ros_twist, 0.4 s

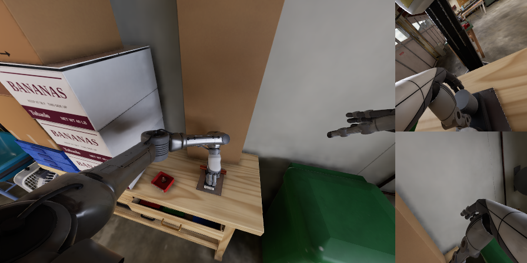R 571 -254 563, 53 60 -60, 77 -64 4, 104, tips 9 -10 133, 25 112 135, 7 113 135, -11 113 131. L 600 108 86, 0 1 -100, 93 37 0, 60, tips 12 -13 133, 26 -89 135, 7 -89 135, -11 -45 64. Camera 138 26 789, 74 26 -62, 33 -94 0

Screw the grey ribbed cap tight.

right_twist: {linear: {x: -0.001, y: 0.002, z: 0.001}, angular: {x: 0.00, y: 0.00, z: 0.00}}
right_gripper: {position: 0.104}
right_thumb: {thumb_x: 0.000, thumb_y: 0.000, thumb_z: 0.000}
right_index: {index_x: 0.000, index_y: 0.000, index_z: 0.000}
right_middle: {middle_x: 0.000, middle_y: 0.000, middle_z: 0.000}
right_ring: {ring_x: 0.000, ring_y: 0.000, ring_z: 0.000}
left_twist: {linear: {x: 0.000, y: 0.001, z: -0.001}, angular: {x: 0.02, y: -0.02, z: 1.97}}
left_gripper: {position: 0.060}
left_thumb: {thumb_x: 0.000, thumb_y: 0.000, thumb_z: 0.000}
left_index: {index_x: 0.000, index_y: 0.007, index_z: 0.002}
left_middle: {middle_x: 0.000, middle_y: 0.003, middle_z: 0.001}
left_ring: {ring_x: 0.000, ring_y: 0.003, ring_z: 0.011}
